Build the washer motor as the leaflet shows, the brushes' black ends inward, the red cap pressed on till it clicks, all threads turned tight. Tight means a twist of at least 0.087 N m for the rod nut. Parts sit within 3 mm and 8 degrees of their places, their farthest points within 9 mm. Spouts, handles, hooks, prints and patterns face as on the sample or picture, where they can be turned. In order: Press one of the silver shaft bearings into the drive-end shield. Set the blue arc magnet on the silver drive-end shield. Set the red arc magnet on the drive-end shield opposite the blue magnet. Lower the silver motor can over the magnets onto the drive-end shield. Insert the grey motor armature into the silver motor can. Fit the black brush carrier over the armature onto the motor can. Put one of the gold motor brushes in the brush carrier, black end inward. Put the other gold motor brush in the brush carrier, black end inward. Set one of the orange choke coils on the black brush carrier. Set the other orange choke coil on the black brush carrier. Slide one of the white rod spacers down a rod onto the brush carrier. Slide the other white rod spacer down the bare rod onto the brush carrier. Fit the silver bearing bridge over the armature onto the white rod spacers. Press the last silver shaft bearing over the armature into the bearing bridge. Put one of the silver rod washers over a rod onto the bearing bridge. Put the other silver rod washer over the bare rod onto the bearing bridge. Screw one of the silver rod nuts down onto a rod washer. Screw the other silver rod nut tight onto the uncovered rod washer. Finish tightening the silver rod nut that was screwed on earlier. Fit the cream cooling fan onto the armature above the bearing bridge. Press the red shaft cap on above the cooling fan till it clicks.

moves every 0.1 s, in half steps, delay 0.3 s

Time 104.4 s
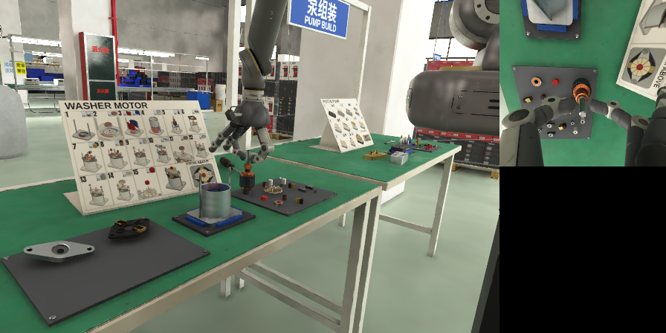C514 R503558492497600502427496568022t500476658i530625656m500522660r470625657e529412434

R500500500t500505500m500496500
Rt500506500m500495500
R500502500t500506500
Rt500504500m500495500
Rt500503500m500495500
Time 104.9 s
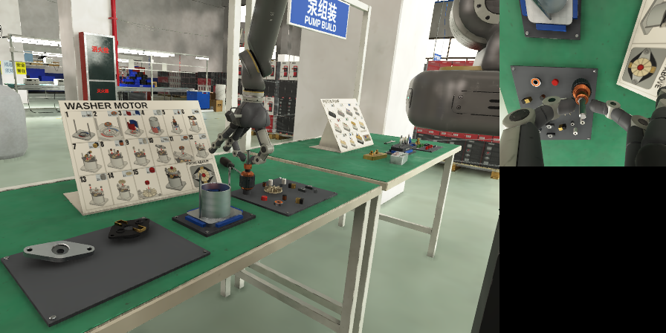C514 R503559492497600502427496568019t500478658i530625656m500520660r470625657e529412434

Rt500503500m500495500
Rt500503500m500495500
Rt500499500m500499500
Rt500503497i500496503m500493496r500497502
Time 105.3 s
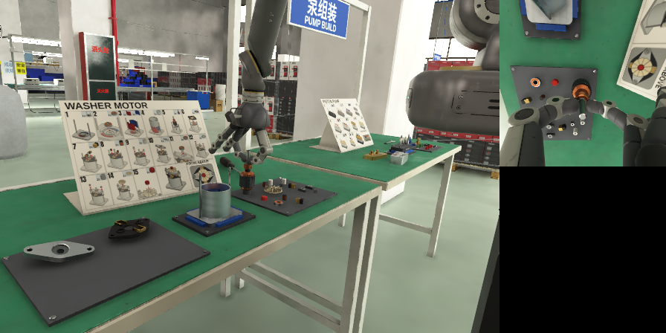C514 R503559492497600502427496568009t500482658i530625656m500514660r470625657e529412435

Rt500508494i500493506m500487491r500493506
Rt500511493i500493506m500483489r500493506
Ri500492506r500492506
Rt500511495i500492506m500483491r500492506
Ri500492506r500492506
